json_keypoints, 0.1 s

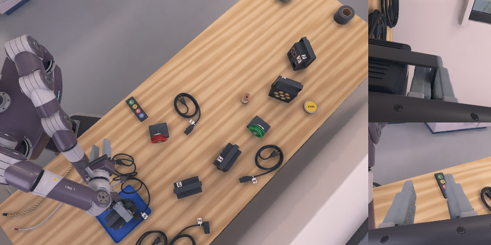R 418 -143 313, -28 84 -47, 81 46 35, 43. L 526 -399 143, 79 -61 0, 0 0 100, 7. Base. Camera 745 -254 1215, -4 25 -97, 99 11 -1
{"right": {"points": [451.2, -243.4, 369.0, 392.3, -157.4, 301.6, 443.9, -128.0, 323.9]}, "left": {"points": [431.0, -325.7, 143.2, 525.9, -399.2, 156.6, 525.9, -399.2, 129.9]}, "base": [0.0, 0.0, 0.000]}

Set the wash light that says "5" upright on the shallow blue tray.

{"right": {"points": [451.0, -243.4, 369.2, 392.2, -157.4, 301.7, 443.8, -128.0, 324.0]}, "left": {"points": [429.9, -325.4, 144.0, 524.9, -398.8, 153.8, 524.8, -398.8, 133.7]}}
